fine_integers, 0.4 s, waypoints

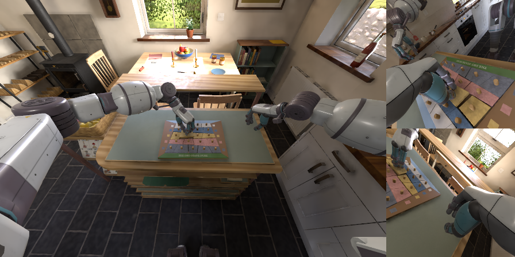R 620 -330 145, 5 1 -100, 90 42 5, 26, tips 21 35 153, 33 81 154, 9 82 155. L 639 41 70, -7 -5 -100, 50 86 -8, 0, tips 22 -46 153, 34 -67 155, 9 -64 155. Base. Head 0 49. Camera 137 0 663, 66 0 -75, 0 -100 0
62017,-33024,14529,16653,26192,598,2640,2148,3458,15297,3341,8101,15443,934,8174,15488,63864,4088,6980,-7995,-29783,1083,0,2175,-4595,15306,3403,-6654,15494,890,-6424,15456,0,0,0,15,8495

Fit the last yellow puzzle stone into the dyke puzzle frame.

61974,-32978,14520,16652,26191,596,2614,2147,3483,15291,3338,8096,15445,932,8169,15492,63670,4293,6387,-9038,-30453,1522,0,2174,-5287,15112,3316,-6372,15328,836,-6183,15285,2,-2,3,10,8478
